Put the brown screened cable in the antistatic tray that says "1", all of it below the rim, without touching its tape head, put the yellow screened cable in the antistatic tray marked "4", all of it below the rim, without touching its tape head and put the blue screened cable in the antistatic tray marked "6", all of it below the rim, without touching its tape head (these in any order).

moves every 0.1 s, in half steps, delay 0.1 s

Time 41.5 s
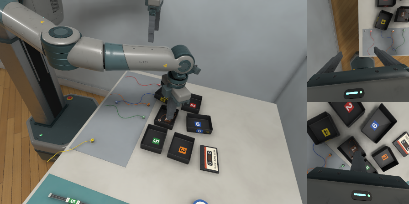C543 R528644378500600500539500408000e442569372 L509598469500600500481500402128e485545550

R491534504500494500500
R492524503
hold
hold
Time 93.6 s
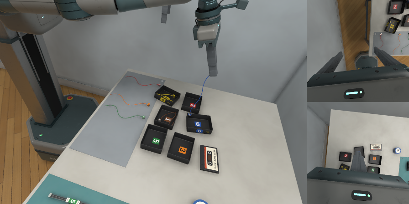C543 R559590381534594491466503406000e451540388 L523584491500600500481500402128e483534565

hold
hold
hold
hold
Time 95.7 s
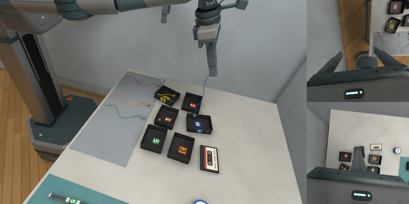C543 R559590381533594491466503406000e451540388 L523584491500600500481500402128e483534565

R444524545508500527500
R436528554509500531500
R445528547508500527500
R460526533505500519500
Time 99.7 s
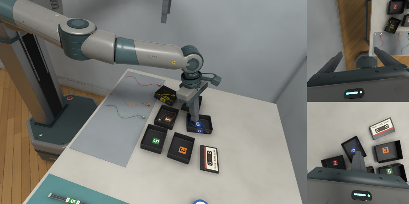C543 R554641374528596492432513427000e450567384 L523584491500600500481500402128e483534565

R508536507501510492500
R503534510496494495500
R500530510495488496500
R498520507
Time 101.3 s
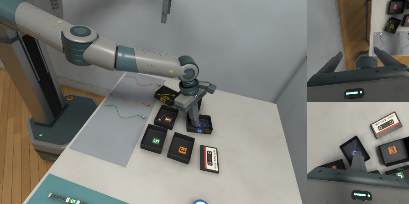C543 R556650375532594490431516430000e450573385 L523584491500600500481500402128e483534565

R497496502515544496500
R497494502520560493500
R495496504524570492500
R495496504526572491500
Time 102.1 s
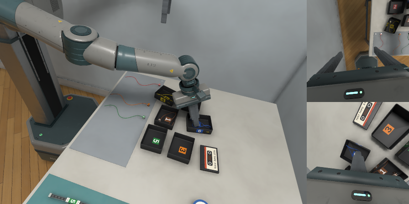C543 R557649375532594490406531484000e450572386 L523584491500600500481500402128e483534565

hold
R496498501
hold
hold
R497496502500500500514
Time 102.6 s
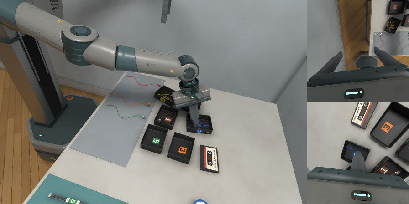C543 R557649375532594490406531488000e450573386 L523584491500600500481500402128e483534565

hold
hold
hold
hold
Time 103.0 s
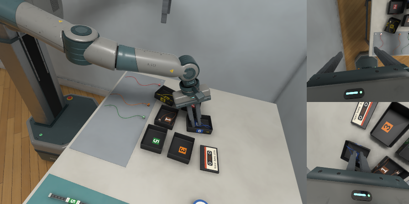C543 R557649375532594490406531488014e450573386 L523584491500600500481500402128e483534565

R497484502
R500470503
R500444503
R498424504501500502500
R488414511503500508500
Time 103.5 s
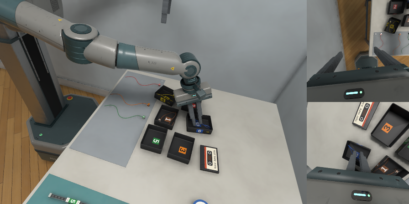C543 R557646375532594490406531488014e450571386 L523584491500600500481500402128e483534565

R480414520504500512500
R476432528505500514500
R476450528504500512500
R480472520502500509500
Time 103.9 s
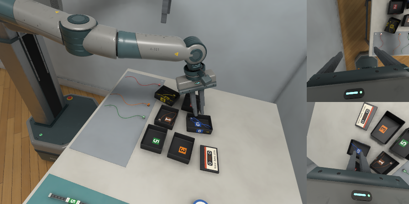C543 R556633378528596492404527489014e451564386 L523584491500600500481500402128e483534565

Re512484519
hold
hold
hold
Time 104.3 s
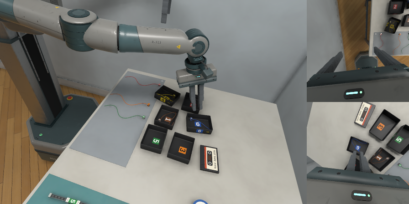C543 R554630380524597493403523489014e452561387 L523584491500600500481500402128e483535564

hold
hold
R496500505498488501500
R499502508494472502500
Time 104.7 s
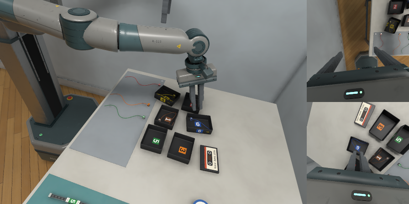C543 R554630380524597493403523489014e452560387 L523584491500600500481500402128e483535564

R501508514488450501500
R502510519484432502500
R504514522480418503500
R504514522478416504500
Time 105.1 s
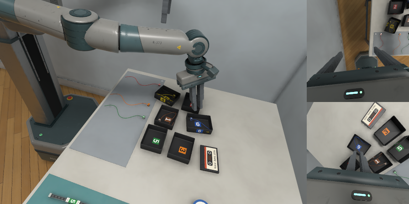C543 R555632382524597494410520461014e452561388 L523584491500600500481500402128e483535564

R505512519480426503500
R501508514484442502500
R497504510491464502500
hold
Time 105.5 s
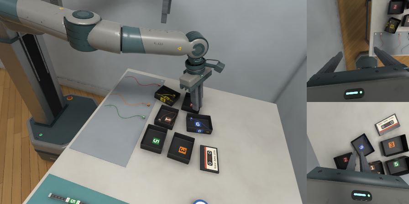C543 R556634384525597493432513428014e453563390 L523584491500600500481500402128e483535564

hold
hold
hold
hold
R496496501496484501500
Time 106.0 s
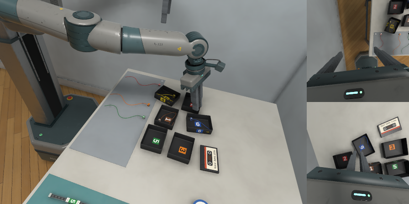C543 R556634385525597494436512424014e453563390 L523584491500600500481500402128e483535564

R494494499491466502500
R493494498485440504500
R494492495479420506500
R492492493475408507500
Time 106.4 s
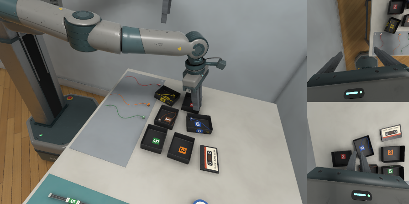C543 R556634384525597494453507412014e453563390 L523584491500600500481500402128e483535564

R492490493474402505500e505494506
R492490493474400505500e504492505
R492490493475402507500
R492492496478414507500
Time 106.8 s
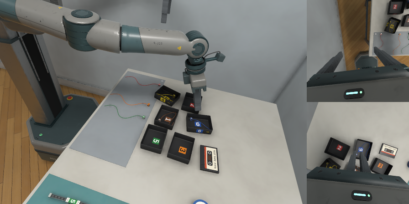C543 R555633383525597494505492400014e453562389 L523584491500600500481500402128e483534565

R493494498481432505500
R494494499488456501500
R494496499
hold
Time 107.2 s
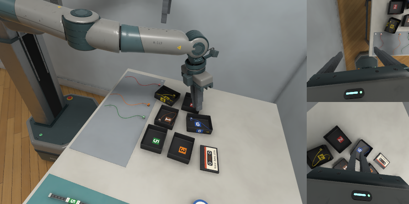C543 R555632382525597494540484410014e452561388 L523584491500600500481500402128e483534565

hold
hold
hold
R488494514502504506526
R479492531506508511500
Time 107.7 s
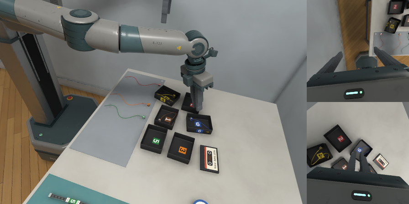C543 R555632382525597494542483411014e452562388 L523584491500600500481500402128e483534565

R461486560507516520500
R444484585511524527500
R433480607511530532500
R426478617511534532500
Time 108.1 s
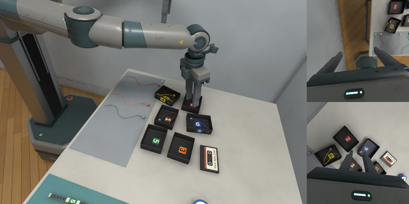C543 R550631392514599497534492406040e454560391 L523584491500600500481500402128e483534565

R423476619508536527500e505486514 Le501504494
R421478621505536516500e496488488
R420478619503536510500e490488477
R420478619502536506500e489488476
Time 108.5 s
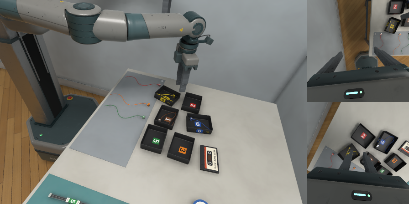C543 R538627411501600499516499401040e454558392 L523584491500600500481500402128e483534565

R421478618502534503500
R427480611501534502500
R438484593501528502500
R454488568501520502500
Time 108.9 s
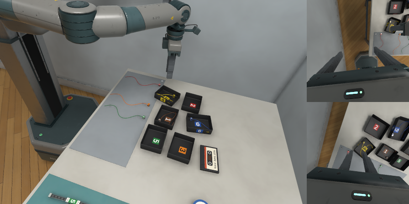C543 R527624429501600499497499400040e452556387 L523584491500600500481500402128e483534564

R472492542501512502500
hold
hold
hold
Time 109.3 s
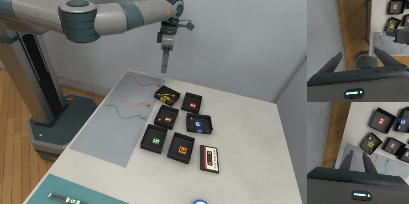C543 R523623436500600499490499400040e452555387 L523584491500600500481500402128e483534564

hold
hold
R497498500
hold
R499500498
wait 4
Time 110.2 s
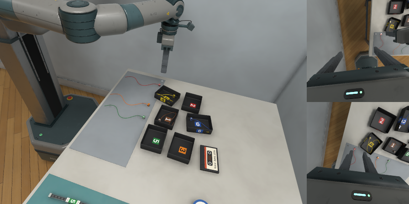C543 R523623436500600500490500400040e452556388 L523584491500600500481500402128e483534564

hold
hold
hold
hold
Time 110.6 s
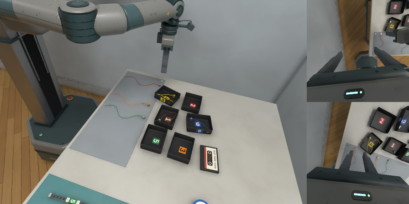C543 R523623436500600500490500400040e452556388 L523584491500600500481500402128e483534564

hold
hold
hold
hold
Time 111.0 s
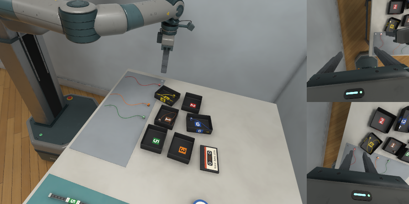C543 R523623436500600500490500400040e452556388 L523584491500600500481500402128e483534564

done
